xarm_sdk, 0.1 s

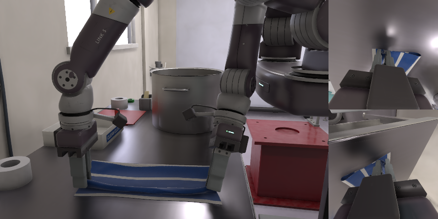R 261 261 24, 20 44 -88, -13 90 42, 14. L 542 288 23, 1 -1 -100, 9 -100 1, 14. Base. Camera 268 770 315, 18 -95 -25, -98 -19 -1
right.set_servo_cartesian([260.9, 260.6, 24.2, 154.6, 13.4, -178.2])
right.set_gripper_position(124)
left.set_servo_cartesian([542.2, 287.6, 23.1, 179.6, -0.4, 4.9])
left.set_gripper_position(123)
base.move(0.0, 0.0, 0.0)

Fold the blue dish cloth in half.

right.set_servo_cartesian([258.2, 266.9, 25.7, 154.2, 12.8, -178.3])
right.set_gripper_position(197)
left.set_servo_cartesian([539.2, 295.8, 26.6, 179.7, -0.5, 5.0])
left.set_gripper_position(205)
